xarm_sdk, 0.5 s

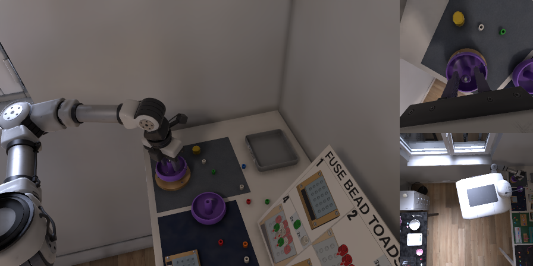R 603 207 59, 12 9 -99, 58 -82 0, 35. Base. Camera 501 -424 764, 23 69 -68, 92 -38 -8
arm.set_servo_cartesian([602.9, 206.9, 59.4, -179.7, -8.5, 35.2])
arm.set_gripper_position(268)
base.move(0.0, 0.0, 0.0)

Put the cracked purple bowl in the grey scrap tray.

arm.set_servo_cartesian([602.9, 206.9, 74.4, -179.7, -8.5, 35.4])
arm.set_gripper_position(118)
base.move(-0.1, 0.0, 0.0)
